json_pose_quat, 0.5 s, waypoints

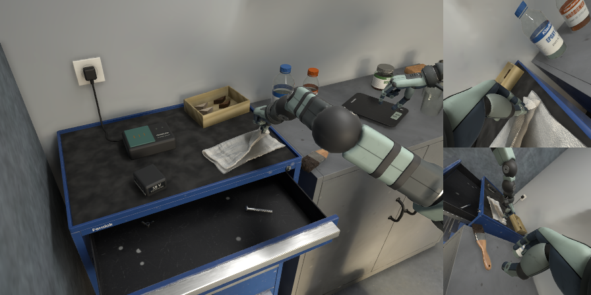R 437 -37 268, 22 22 -95, 67 67 32, 18, tips 13 18 104, 13 61 106, 5 37 63, -8 34 55. L 645 269 163, 20 -2 -98, -98 8 -20, 0, tips 13 -34 106, 14 -45 106, 5 -38 53, -8 -36 47. Camera -87 864 806, 68 -41 -61, -51 -86 0
{"right": {"position": [0.437, -0.037, 0.268], "rotation": [0.062, 0.379, 0.911, 0.148], "gripper": 0.018, "thumb": [0.013, 0.018, 0.104], "index": [0.013, 0.061, 0.106], "middle": [0.005, 0.037, 0.063], "ring": [-0.008, 0.034, 0.055]}, "left": {"position": [0.645, 0.269, 0.163], "rotation": [0.068, -0.674, 0.732, -0.073], "gripper": 0.000, "thumb": [0.013, -0.034, 0.106], "index": [0.014, -0.045, 0.106], "middle": [0.005, -0.038, 0.053], "ring": [-0.008, -0.036, 0.047]}}

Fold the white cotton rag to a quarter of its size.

{"right": {"rotation": [0.060, 0.380, 0.911, 0.147], "index": [0.013, 0.061, 0.105], "middle": [0.005, 0.037, 0.062], "ring": [-0.008, 0.034, 0.056]}, "left": {"position": [0.615, 0.262, 0.158], "rotation": [0.064, -0.674, 0.732, -0.068], "thumb": [0.017, -0.070, 0.087], "index": [0.021, -0.011, 0.085], "ring": [-0.008, -0.035, 0.048]}}
